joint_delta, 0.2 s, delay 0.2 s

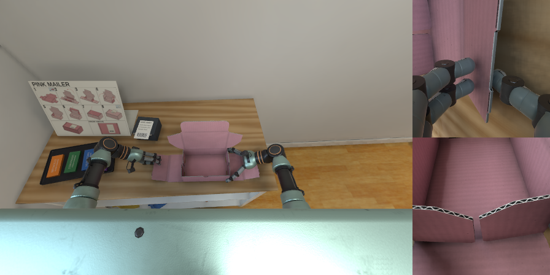R joints -1 9 77 70 -84 -13, 396 -102 36, 1 86 -50, 100 -1 1, 126, tips 0 -84 141, 12 76 145, -12 74 147. L joints 0 25 79 68 -84 -100, 407 251 28, 2 -68 -73, -2 73 -68, 13, tips 0 16 145, 12 -14 147, -12 -14 147. Torso joints 825. Base. Head 0 60. Camera 117 1 770, 51 0 -86, 0 -100 0

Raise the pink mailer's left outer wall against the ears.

R509497484494494506500t500524509i500489504m500469507 L502499498499498500488t500492500i500508500m500508500 B500500500
